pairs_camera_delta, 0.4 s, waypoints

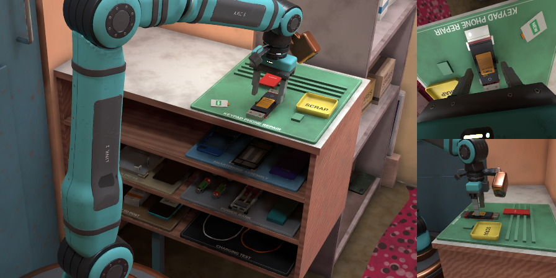R 157 -118 1843, -10 82 56, -88 -34 34, 62. Camera 1738, 4 -85 -53

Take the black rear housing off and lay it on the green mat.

position x=+0 y=+12 z=+7 grip=-8
